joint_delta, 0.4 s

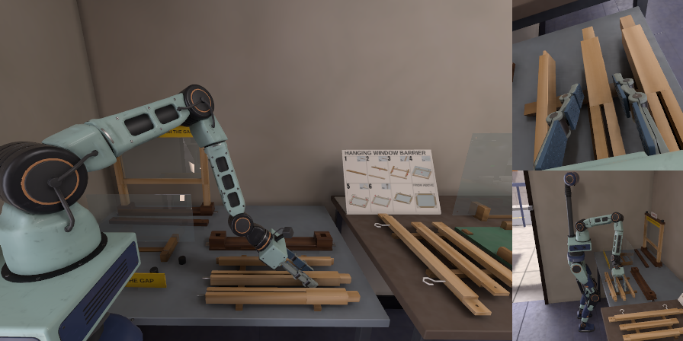R joints 29 70 -22 110 -145 32 22, 293 -511 38, 2 -74 -67, -100 -2 0, 50. Torso joints 402. Base. Camera -335 -364 582, 95 2 -30, 2 -100 -1

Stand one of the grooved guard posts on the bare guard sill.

R499500500500501500500451 B500500500
